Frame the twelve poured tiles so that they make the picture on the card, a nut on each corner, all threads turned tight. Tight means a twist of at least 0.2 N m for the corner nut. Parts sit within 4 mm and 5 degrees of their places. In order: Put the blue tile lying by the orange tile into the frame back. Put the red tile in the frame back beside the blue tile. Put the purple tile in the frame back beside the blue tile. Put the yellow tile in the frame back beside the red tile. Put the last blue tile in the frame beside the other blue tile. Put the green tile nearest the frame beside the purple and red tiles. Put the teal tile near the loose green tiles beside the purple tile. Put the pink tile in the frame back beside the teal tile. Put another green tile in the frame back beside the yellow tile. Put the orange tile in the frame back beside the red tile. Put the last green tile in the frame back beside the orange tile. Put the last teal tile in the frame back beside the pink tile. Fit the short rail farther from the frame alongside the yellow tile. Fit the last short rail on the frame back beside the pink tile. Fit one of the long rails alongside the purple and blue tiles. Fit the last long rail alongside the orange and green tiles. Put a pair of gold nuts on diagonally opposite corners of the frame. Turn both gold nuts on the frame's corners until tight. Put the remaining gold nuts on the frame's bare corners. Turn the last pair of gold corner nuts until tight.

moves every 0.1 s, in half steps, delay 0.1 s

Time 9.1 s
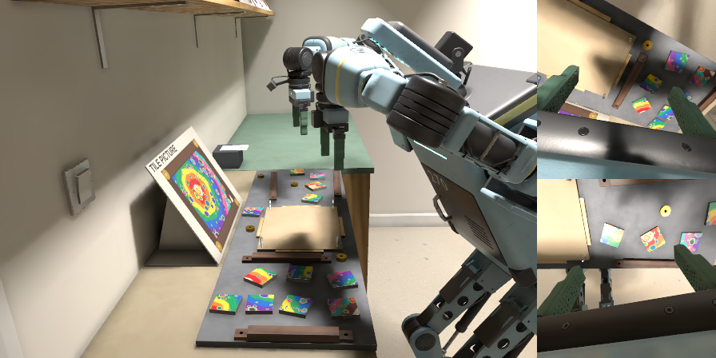C519 R523577593500600500486500599110e582523641 L536575499499600500514500401110e565534428

hold
B502500494
B507499479
B512499461
B516498448
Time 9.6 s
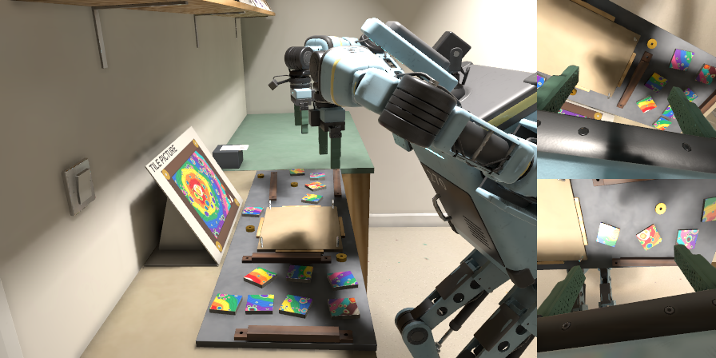C519 R525577600500600500492500600110e586523644 L532575505499600500508500400110e557534433

B518498443
B517498447
B514498459
B508499477
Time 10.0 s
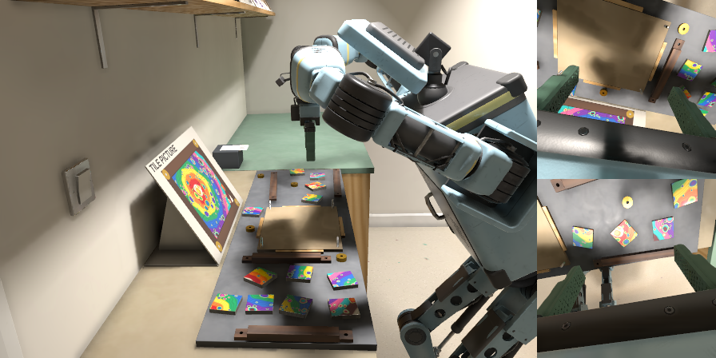C519 R530577617500600500508500600110e598523651 L523575523499600500492500400110e536534447

hold
hold
hold
hold
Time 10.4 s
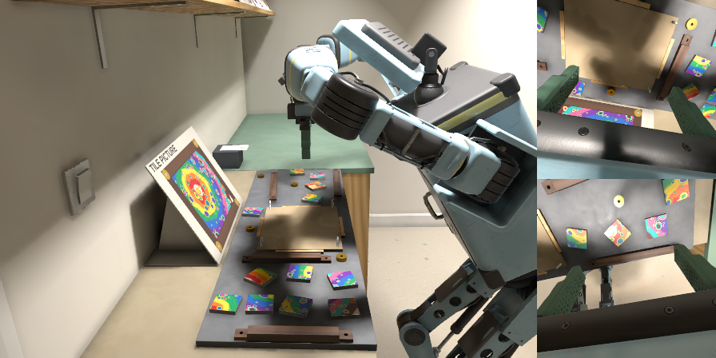C519 R531577618500600500509500600110e599523652 L523575524499600500491500400110e535534449

hold
hold
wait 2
R501500501
R503500506
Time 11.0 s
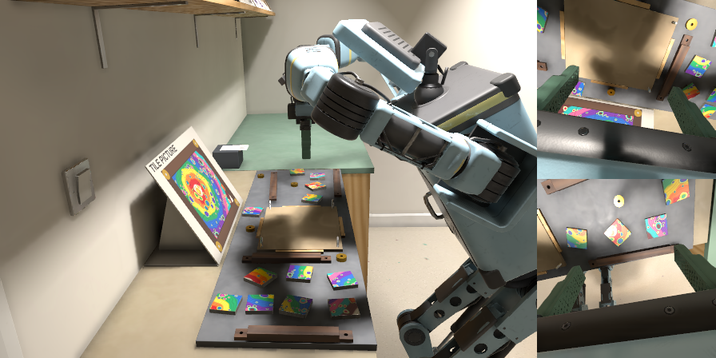C519 R531577618500600500509500600110e599523652 L523575524499600500491500400110e535534448

R503498511500502500500
R506498517499504501500
R511498521500506503500e521502506
R514498526500506503500e524500506
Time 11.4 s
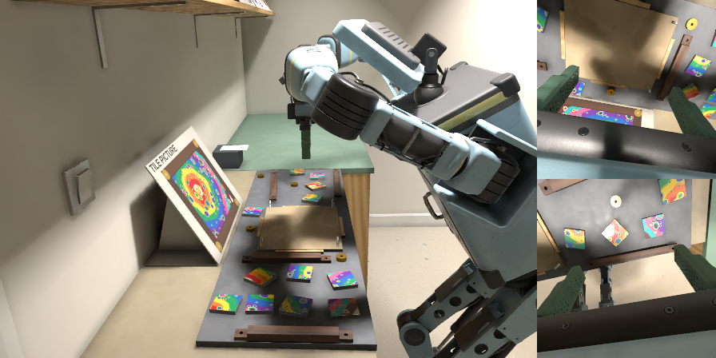C519 R532577621500600499511501599110e602524653 L523575524499600500491500400110e535534448

R514496529499506501500e527506509
R518498533499508501500e529512513
R521500536499508501500e533514515
R522500537497508503500e536516514
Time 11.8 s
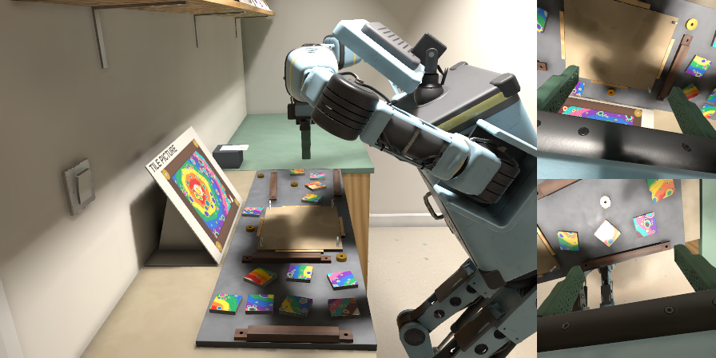C519 R536576627498600499516502599110e609527656 L523575524499600500491500400110e535533448

R524504539497508503500e537520516
R527506539497508503500e539524517
R528510537496508502500e539528517
R528514534493508502500e536534517
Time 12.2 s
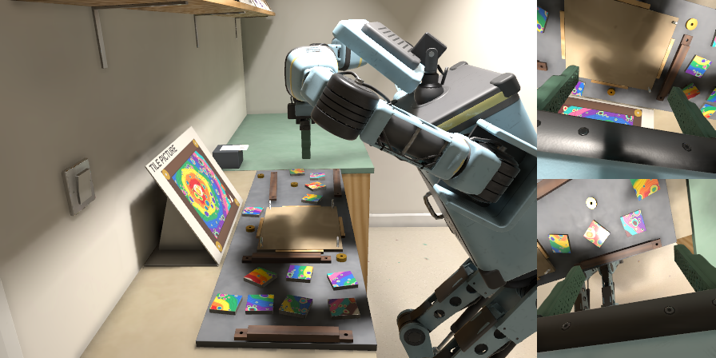C519 R541577636496600496522505598110e617532660 L523575524499600500491500400110e535534448

R526518530493506502500e535538519
R526522527493504502500e532540519
R525526523492504500500e527544518
R520528516489502500500e523548516
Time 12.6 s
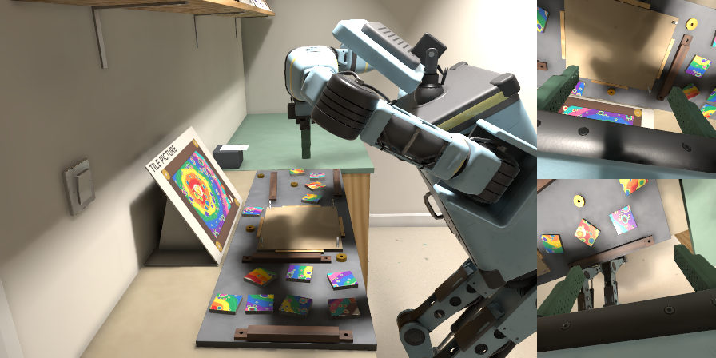C519 R546581641494599491525510596110e623539663 L523575524499600500491500400110e535533448

R516530509489498500500e518552516
R513532504490496502500e510552515
R508534497492496500500e505554515
R504534490492492500500e496552513
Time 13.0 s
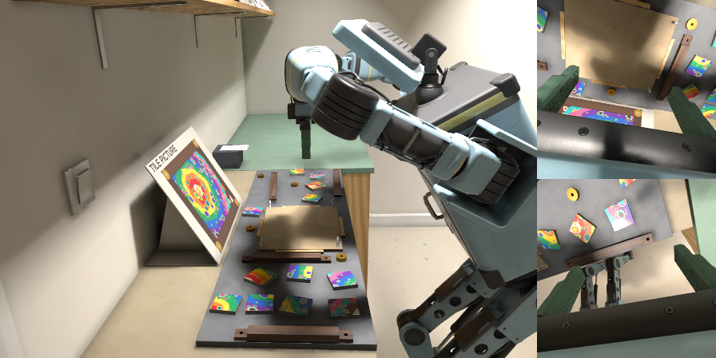C519 R550589643493598482523519595110e627553668 L523575524499600500491500400110e535533448

R499534483492490500500e489554512
R496532477492488500500e482556510
R491528472493484502500e478550509
R486526468494482500500e469542507
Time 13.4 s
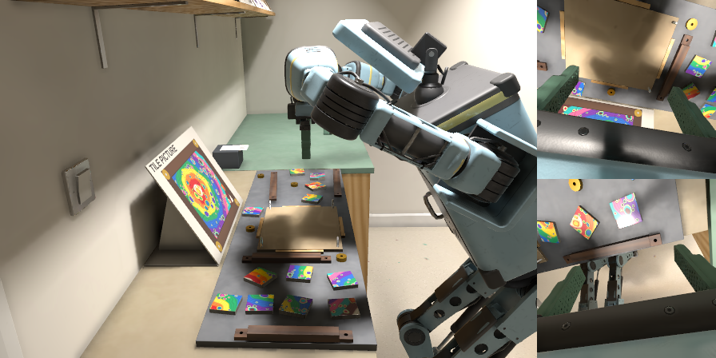C519 R549595639495597475515525595110e624564670 L523575524499600500491500400110e535534448

R485522467497482500500e462536505
R482518464499482501500e461534504
R482514461499480501500e458528501 Le501498501
R482510461501478501500e453522500
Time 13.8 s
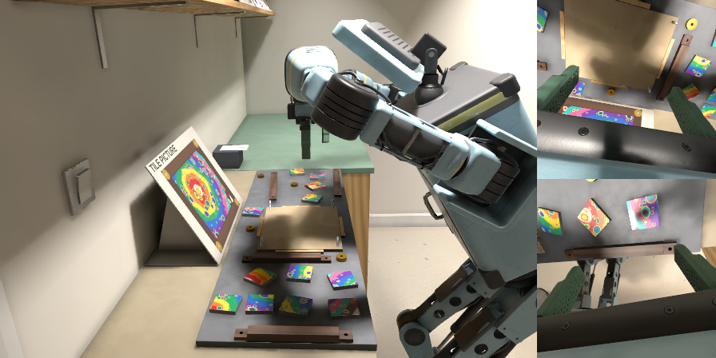C519 R546599632497596473503527596110e618570670 L523575524499600500491500400110e535534448

R480506457504476501500e450514500
R480504460506478503500e453506497
R482502464507480501500e455502496
R485500467507480501500e456498494
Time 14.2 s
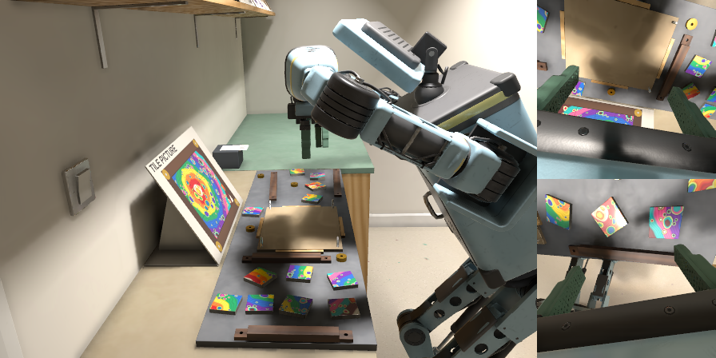C519 R542601623501597476485524596110e605574669 L523576524499600500491500400110e535533448

R486496468509482503500e456494492
R488494472511482502500e459490491
R488494475511484502500e466484493
R488494478511486502500e469484493
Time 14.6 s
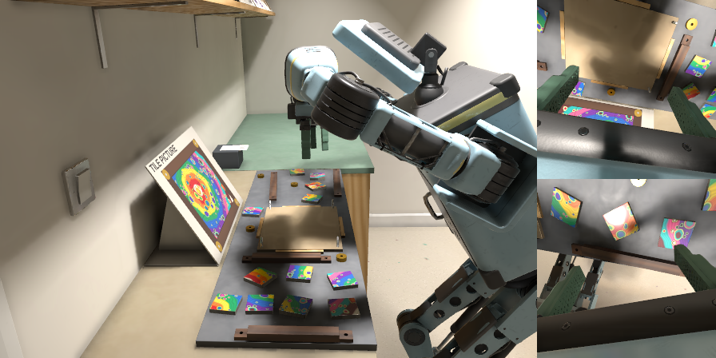C519 R539600616502599484471516594110e596571668 L523575524499600500491500400110e535533448

R491494480511486502500e471484492
R492492485510488501500e474484492
R494492486509490503500e476484491
R494494489509490503500e481486494
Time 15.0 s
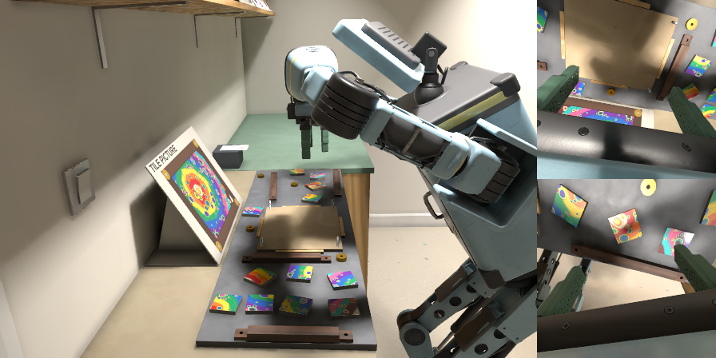C519 R537599613502600492463508592110e592569666 L523575524499600500491500400110e535533448

R497494492509492503500e483486495
R496494493507494501500e486488495
R497496494506496500500e489492498
R497498497503496500500
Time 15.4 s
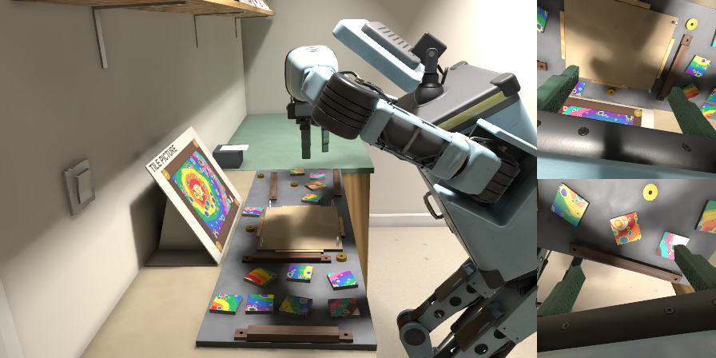C519 R536597611500600499457501590110e587565664 L523575524499600500491500400110e535533448

hold
hold
hold
R501518499501500501460 L498510487500500500460
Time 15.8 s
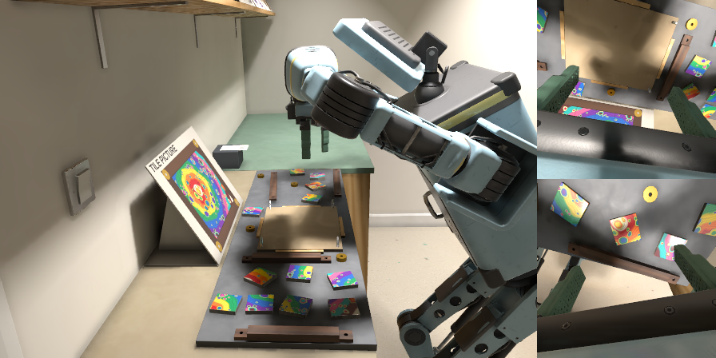C519 R536597610500600500455501589110e587565664 L523575524499600500491500400110e535533448

R500540497501500501460 L495520470500502500460
R498566496503498500460 L491532454500504500460
R498582496 L490542441500504500467
R498586496e507520504 L488552431500504500500
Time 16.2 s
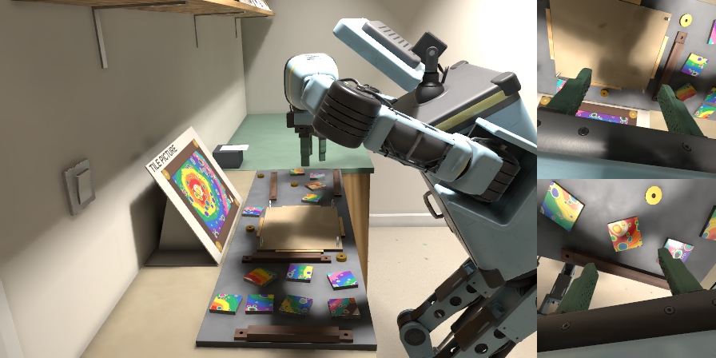C519 R536610610500600501455499589063e588570665 L521582515499600500489500401067e535538439

R498580496 L486554424500504500500
R500562497501498501500 L488556420500506500500
R500542497 L486556421500506500500e522534427
R499520499 L486556421500506500500
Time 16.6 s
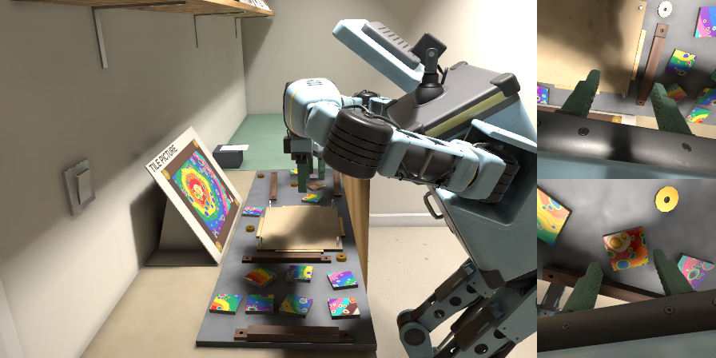C519 R535623609500600502454499589063e588573665 L519593500499600501485500401063e537545427

R500506500 L488556420
L488556420499504499500
L486556421497506500500
L486558424499506501500
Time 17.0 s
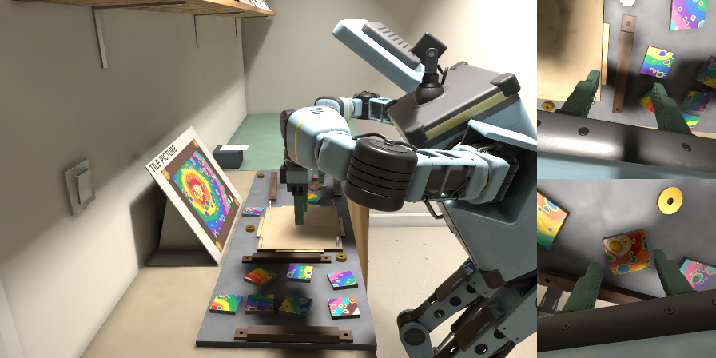C519 R535625609500600502454498589063e588574665 L516605483500600500482500402063e543554412

L486562430500504500500e535530454
L491566451
L495564473
L498552490
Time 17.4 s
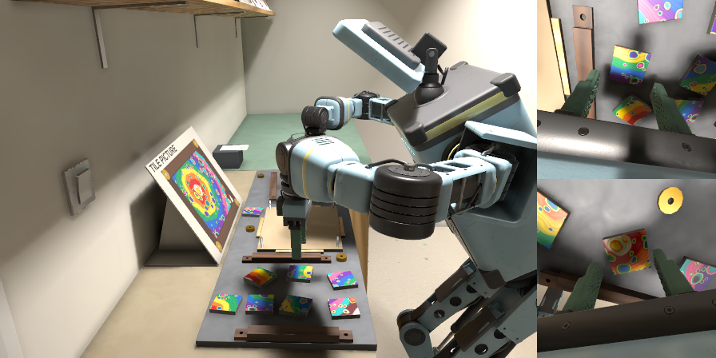C519 R535625609500600502454498589063e588574665 L514619470500600501479500402063e550561402

L500536497
L500518500
hold
hold
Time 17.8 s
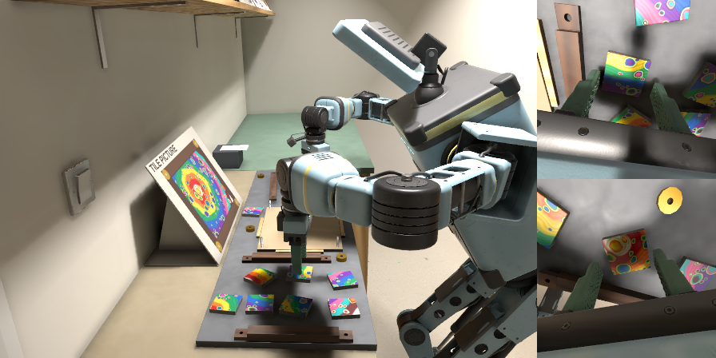C519 R535625609500600502454498589063e588574665 L514625469500600500479500402063e551565401

L500516503500502500500
L500532503
L500534503
L500526500
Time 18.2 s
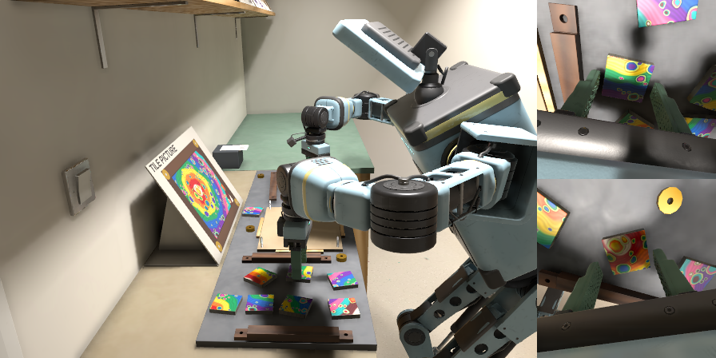C519 R535625609500600502454498589063e588574665 L514630469500600500478500402063e550566401

L500514500
L500504500500500500460
L500500500500500500460
L500500500500500500460
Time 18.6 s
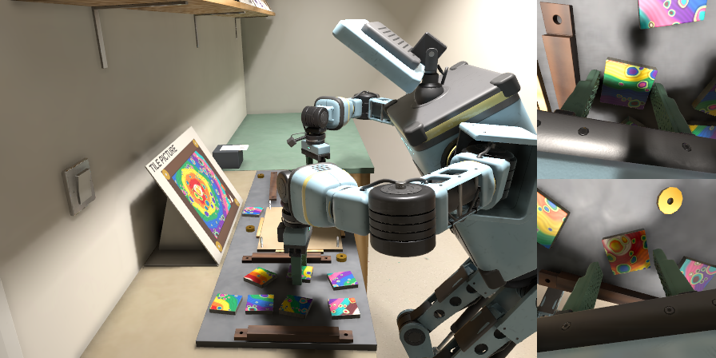C519 R535625609500600502454498589063e588574665 L514632470500600500478500402056e550568401

L500500500500500500490
L500500500500500500490
L500500500500500500490
L500498500
L500482500
L501464501500496500500
L503448508500484500500
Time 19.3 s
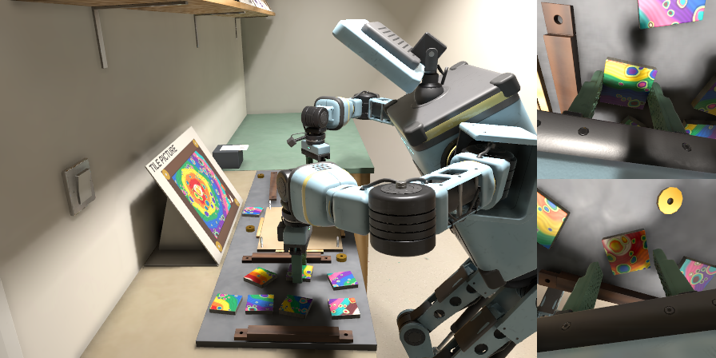C519 R535625609500600502454499589063e588574665 L514631470500600500478500402054e550567401

L506444517500470500500e493470510
L509462531500450500500e485474516
L513486539500432500500e481482526
L514498543500424500500
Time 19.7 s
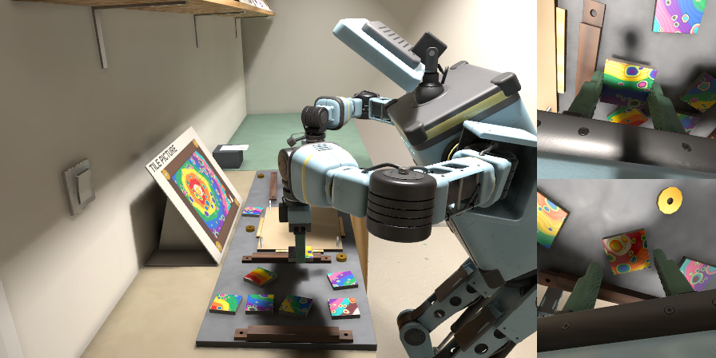C519 R535625609500600502454498589063e588573665 L515621473499600500501500400054e549562403

L514498543500424500500
L514498543501424501500
L514500543501424501500
L514500543501424499500e480486530
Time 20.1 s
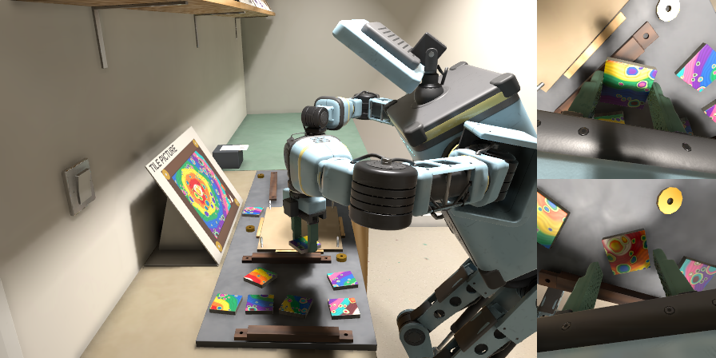C519 R535625609500600502454498589063e588574665 L518620484499600500561501421054e542560411

L514502543501424499500
L514500543500424500500
L515500542500424500500
L514500541501422501500
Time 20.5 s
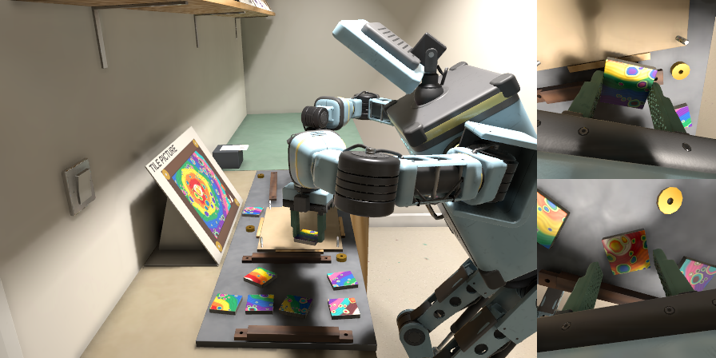C519 R535625609500600502454498589063e588574665 L521621492500600500592500460054e538558417

L513500542501422501500e484482534
L514498543500424500500
L514498543501424499500
L514500543501424499500
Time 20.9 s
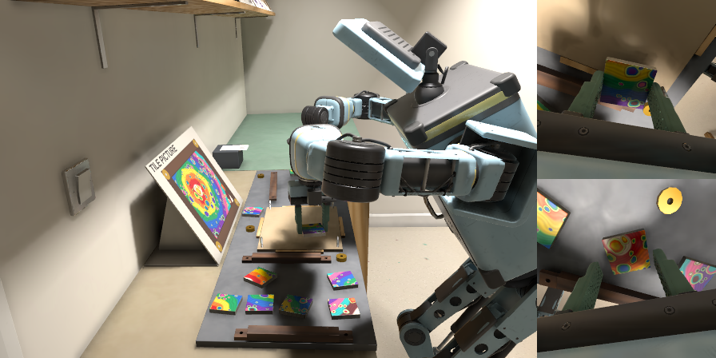C519 R535624609500600502454498589063e588573665 L524620501499600500599501517054e534555425

R500500500 L515500542500424500500
L515500542500424500500e487486546
L514500543500424500500e489484547
L514500543501424501500e492482544
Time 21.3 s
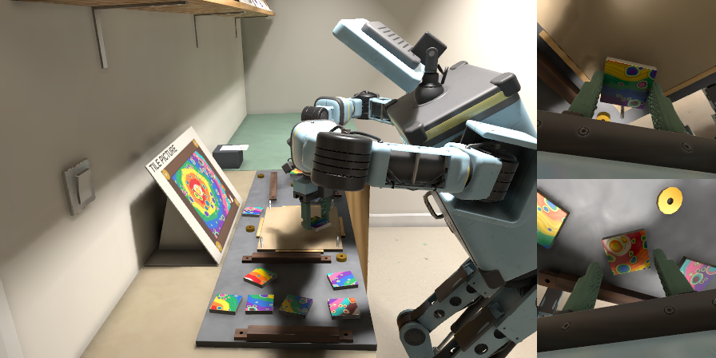C519 R535625609500600502454498589063e588574665 L527621510500600500574500568054e531553434

L515500542501424501500
L514502538500430500500
L511508532501442499500
L506520520501464499500
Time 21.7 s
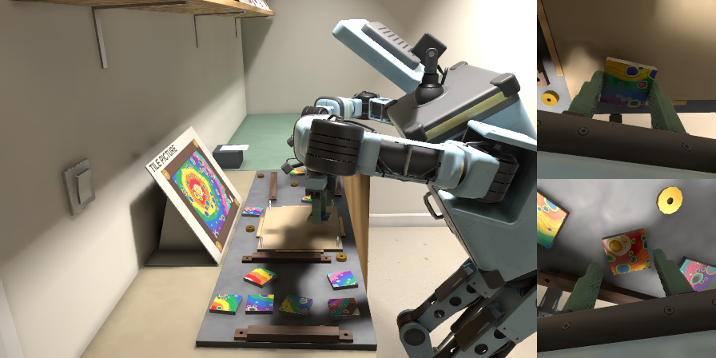C519 R535625609500600502454498589063e588574665 L530621520499600500527500596054e529550444

L503526508500482500500
L500518503
hold
L500500500500500500500
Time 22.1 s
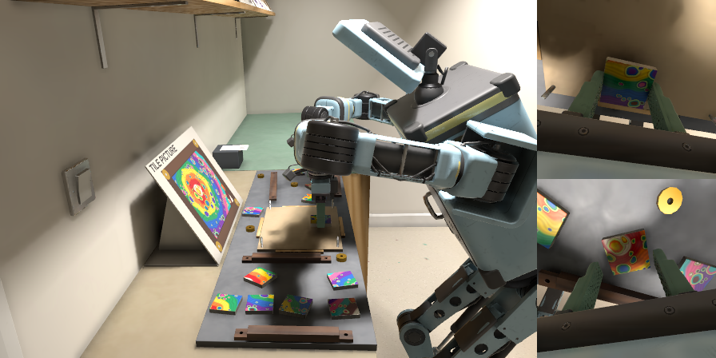C519 R535625609500600502454498589063e588574665 L531625522500600501509499600054e528552447

hold
R500502500 L500502500
R500518500 L500512500
R499532501 L500522500
R499534501 L499522499
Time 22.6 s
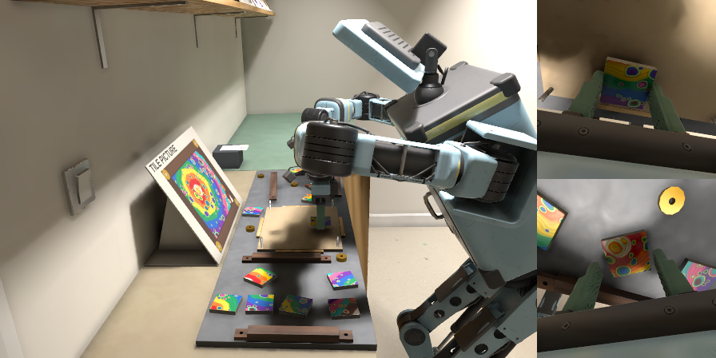C519 R535628609500600501454499589063e588575665 L531627522500600500509500600054e528554447

R500526500 L500516500500500503500
R500514500 L500510500
L500506500500500500500
hold
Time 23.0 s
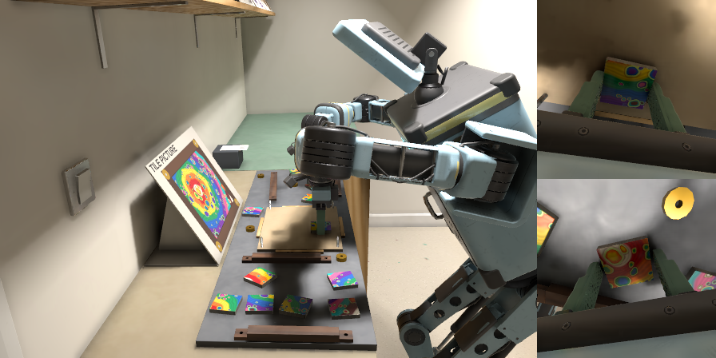C519 R535632609500600501454499589063e588576665 L531630522499600500509500600054e527555448

hold
R500500500500500500460 L501500499500500500510
R500500500500500500460 L501500499500500500504
R500500500500500500460 L500500500
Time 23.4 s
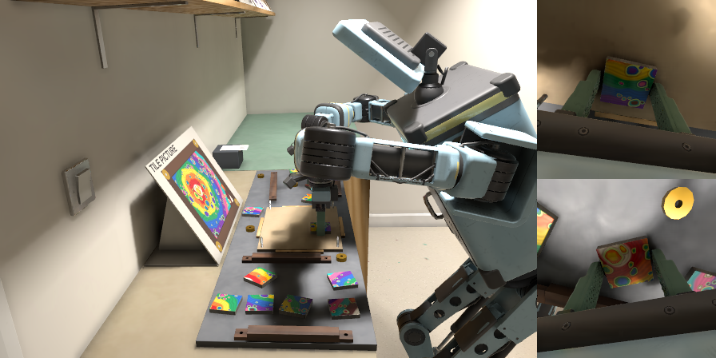C519 R535632609500600501454499589055e588576665 L531630522499600501509500600064e527555447

R501500499500500500490
R500500500500500500490
R500500500500500500490
R500498500 L500498500500500500505
R500482500 L500482500
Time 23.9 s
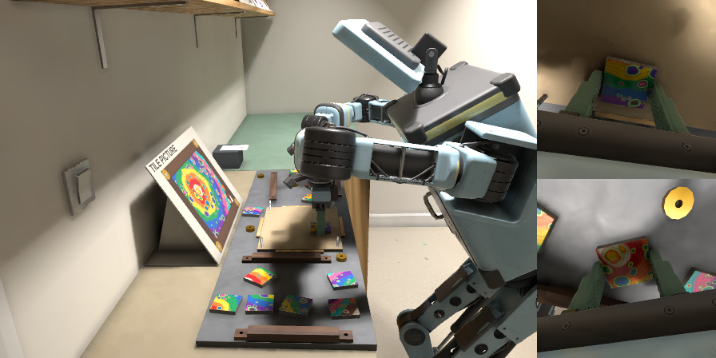C519 R535632609500600501454499589053e588576665 L531630522499600501509500600058e527555447

R498462496 L500466494e508472491
R495448476500504500500 L502458472500496500500e513472468
R490448449500510500500 L505460445500494500500e519478441
R482468420500514500500 L506476418500492500500e527486416
